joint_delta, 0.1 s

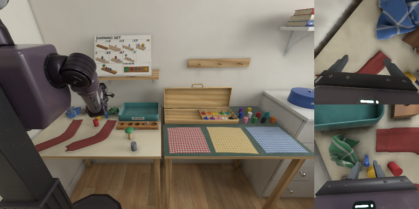R joints 29 -10 -17 60 8 -91 101, 577 -56 872, 0 0 -100, -100 0 0, 39. L joints 11 -4 15 89 -38 -101 66, 495 249 883, 0 0 -100, 67 -74 0, 110. Torso joints 844. Base. Camera -435 -520 1482, 88 3 -48, 2 -100 -2

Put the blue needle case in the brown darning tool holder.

R502498503478500521498498 B500500500
